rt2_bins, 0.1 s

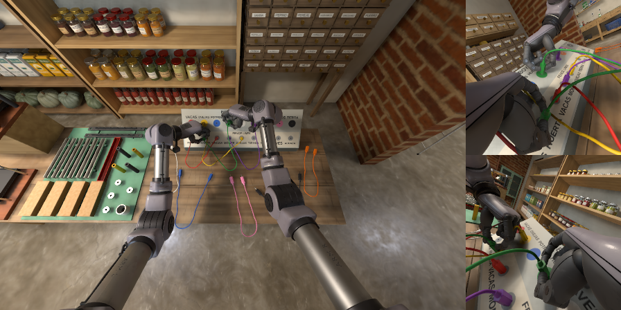R 689 20 944, 4 43 -90, 60 71 37, 2, tips 16 34 108, 22 57 109, 5 45 62, -12 43 56, -28 40 51. L 636 134 902, 11 -38 -92, -61 70 -37, 3, tips 13 -32 109, 21 -54 110, 5 -45 63, -12 -43 56, -28 -40 51. Base. Head 0 63. Camera 222 0 1537, 45 0 -89, 0 -100 0

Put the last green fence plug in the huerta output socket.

0 128 128 127 128 128 128 255 128 128 128 128 128 128 128 128 128 128 128 128 128 128 128 128 128 128 128 128 128 255 128 128 128 128 128 128 128 128 128 128 128 128 128 128 128 128 128 128 128 128
